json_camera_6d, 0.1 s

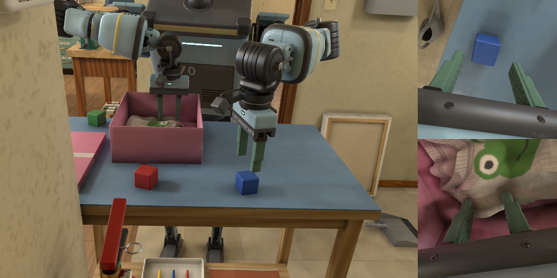R -120 -71 1040, -6 90 44, -100 -2 -8, 40. L 85 41 743, -5 90 44, -31 -43 85, 63. Base. Camera 434, 5 -90 -43
{"right": {"position": [-0.120, -0.071, 1.040], "rotation": [0.063, 0.440, -0.896, -0.996, -0.024, -0.082], "gripper": 0.040}, "left": {"position": [0.085, 0.041, 0.743], "rotation": [-0.948, 0.092, -0.305, -0.314, -0.428, 0.847], "gripper": 0.063}, "base": [0.000, 0.000, 0.000]}

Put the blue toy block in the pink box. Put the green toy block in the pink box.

{"right": {"position": [-0.119, -0.089, 1.032], "rotation": [0.063, 0.440, -0.896, -0.996, -0.025, -0.083], "gripper": 0.043}, "left": {"position": [0.085, 0.041, 0.743], "rotation": [-0.948, 0.092, -0.305, -0.314, -0.428, 0.847], "gripper": 0.063}, "base": [0.000, 0.000, 0.000]}
